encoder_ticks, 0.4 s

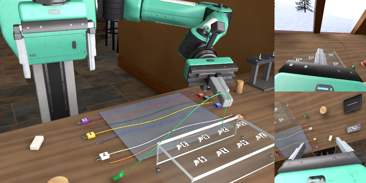R joints 107 17 -90 80 -75 97 -115, 621 -22 225, 0 0 -100, 0 -100 0, 110. L joints 75 62 -80 110 19 -39 68, 731 294 149, 93 -20 -30, -21 -98 0, 0. Torso joints 512. Camera 1134 -60 402, -85 33 -42, 36 93 0
3265,2238,1020,2962,1197,3153,734,110,2898,2753,1141,3303,2268,1604,2826,0,512

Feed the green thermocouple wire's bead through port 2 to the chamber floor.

3265,2238,1020,2963,1197,3152,735,110,2896,2751,1130,3306,2247,1602,2846,0,512
